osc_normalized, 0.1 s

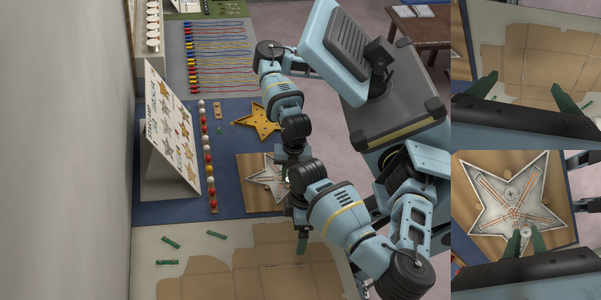R 344 12 53, 0 -1 -100, -100 7 0, 23. L 360 318 155, 0 0 -100, 0 100 0, 110. Base. Camera 569 1186 1222, -1 -74 -67, -100 0 1

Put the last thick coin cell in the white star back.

[-0.001, 0.000, -0.011, 0.000, 0.000, 0.000, 0.77, 0.000, 0.000, 0.000, 0.000, 0.000, 0.000, -1.00, 0.000, 0.000, 0.000]
